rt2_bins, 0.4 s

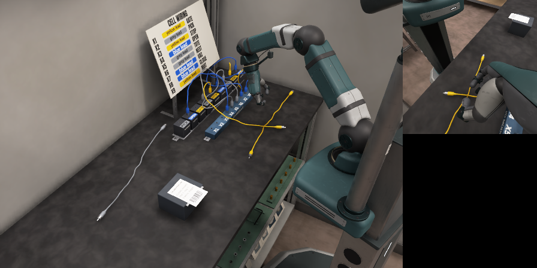R 517 -115 136, -31 -52 -80, -42 83 -38, 17, tips 17 25 107, 17 69 108, 6 43 74. Base. Camera -303 957 1027, 59 -51 -63, -66 -76 0

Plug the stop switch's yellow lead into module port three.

0 109 125 80 174 149 177 210 128 128 128 128 128 128 128 128 128 128 128 128
